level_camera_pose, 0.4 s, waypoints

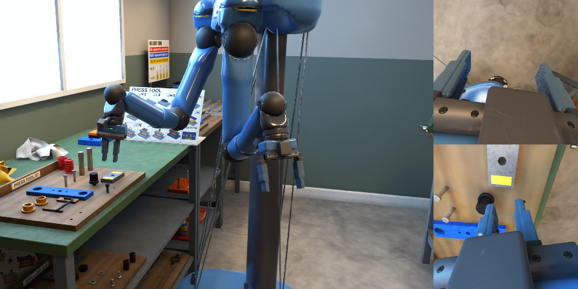R -368 413 1414, -10 99 -8, 99 10 0, 27. L 185 378 1058, 13 92 -37, -95 0 -33, 94. Base. Camera 1376, 0 24 97, 100 -2 0
R408603604490599492599510500027 L546595514513592463405500467094 B500500500

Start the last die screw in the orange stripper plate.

R411607584499600498597502525027 L546594514513592463405500467094
